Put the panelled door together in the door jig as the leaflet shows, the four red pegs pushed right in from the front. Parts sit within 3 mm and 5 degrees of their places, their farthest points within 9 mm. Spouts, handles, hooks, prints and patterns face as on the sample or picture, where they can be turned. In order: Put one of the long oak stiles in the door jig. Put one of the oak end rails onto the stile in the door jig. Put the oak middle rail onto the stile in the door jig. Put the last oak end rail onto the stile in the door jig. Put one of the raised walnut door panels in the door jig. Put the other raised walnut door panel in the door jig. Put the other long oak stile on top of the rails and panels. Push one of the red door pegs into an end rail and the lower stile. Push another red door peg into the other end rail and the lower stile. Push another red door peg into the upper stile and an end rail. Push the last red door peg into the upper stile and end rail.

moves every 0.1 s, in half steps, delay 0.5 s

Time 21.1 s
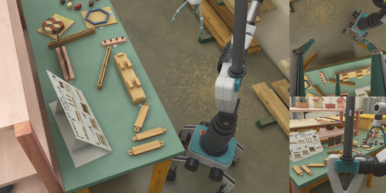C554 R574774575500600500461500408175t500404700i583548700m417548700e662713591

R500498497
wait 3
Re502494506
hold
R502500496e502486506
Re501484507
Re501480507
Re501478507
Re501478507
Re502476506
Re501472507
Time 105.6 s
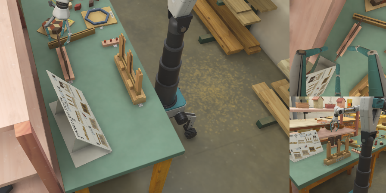C554 R398786542481598490591521536078t500454700i539522699m461523700e441702635

hold
hold
hold
R502506499
R502514499
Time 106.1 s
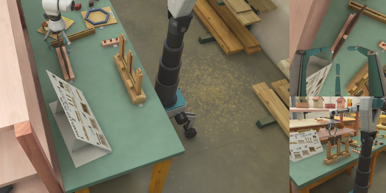C554 R400797537500600500593500536078t500454700i539522699m461523700e440705618

R502526499
R500534497
R500538497
R502538499
R503536498
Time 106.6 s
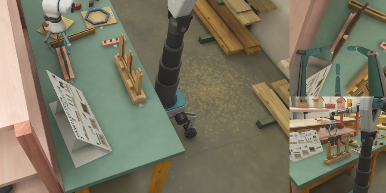C554 R400799537500600500593500536078t500454700i539522699m461523700e440706618

R504532499
R503528498
R502526499
R503520500
R503512500
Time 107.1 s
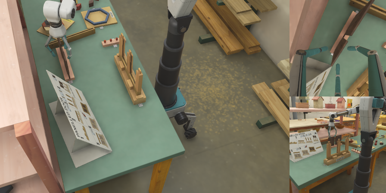C554 R400807537500600500593500536078t500454700i539522699m461523700e440710616

hold
R503500498
hold
hold
hold
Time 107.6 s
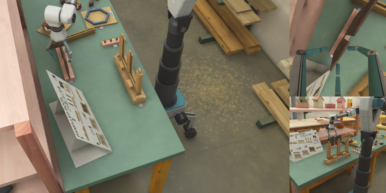C554 R400813537500600500593500536078t500454700i539522699m461523700e441714615

Rt500514500i490494501m510494500
Rt500510502i489494501m512493500
Rt500509502i489494501m512493500
Rt500510501i488493500m511493500
R503498500t500512499m509494499
Rt500513499
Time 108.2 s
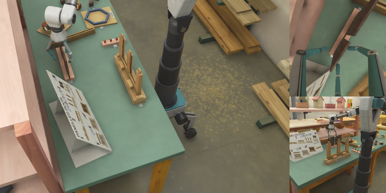C554 R400813537500600500593500536078t500454700i539522699m461523700e441714615

Rt500512499
Rt500511499i498498499m502498500
Rt500512498i497498498m503498500
Rt500511499i497497498m503498501
Rt500511498
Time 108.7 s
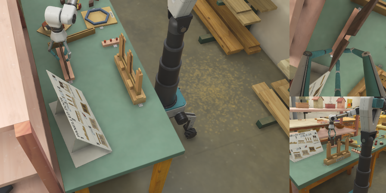C554 R400813537500600500593500536038t500473701i522513700m478513700e441714615

Rt500512498i499496499m502497500
Rt500514496i500495500m501495499
Rt500516494i500493500m500493497
R504492499t500518493i501490501m498491497
R504482499
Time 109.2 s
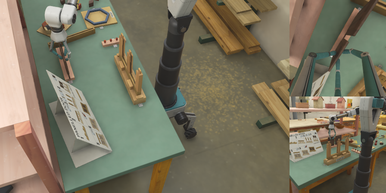C554 R400813537500600500593500536023t500489700i518512699m481512700e441714615

R508464497
R513448494e496472511
R533436490e495464517
R556432484
R578430477
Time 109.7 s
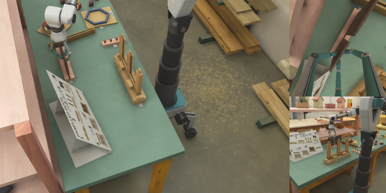C554 R400813537500600500593500536023t500493700i519514700m481514699e441714615

R596430473
R606430470
R612432468
R612430465e498468497
R614432467e497466487
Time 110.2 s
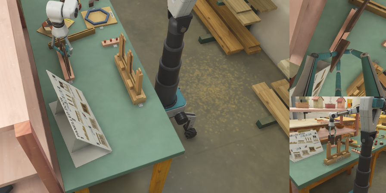C554 R404803535499600500593501536023t500493700i519514701m481514699e440708618

R612432468
R613432469
R612430468
R613430469
R613430469500500500500
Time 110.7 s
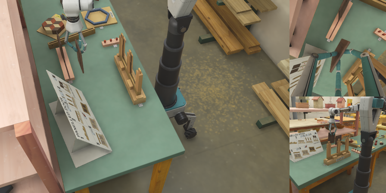C554 R426789529499600500593501536023t500493700i519514701m481514699e439702619

R612430471e504458453
R613434472
R614434474
R617436474
R617436474
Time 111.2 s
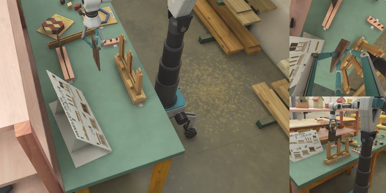C554 R450774522499600500593501536023t500493700i519514701m481514699e439695613

R617438474
R617438474
R605452478
R579476484
R547496491
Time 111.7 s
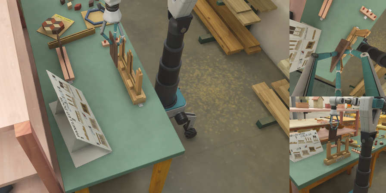C554 R474760516499600499593501536023t500493700i519514701m481514699e440686601

R522502496500500500500
hold
hold
hold
hold
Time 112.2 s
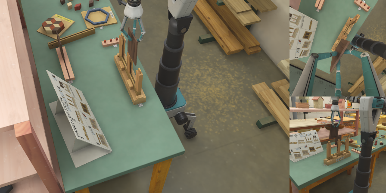C554 R496749511499600500593501536023t500493700i519514701m481514699e445679586

hold
hold
R503500498
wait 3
R505496496506500501500
R505494493508502501500
R504492492511502501500
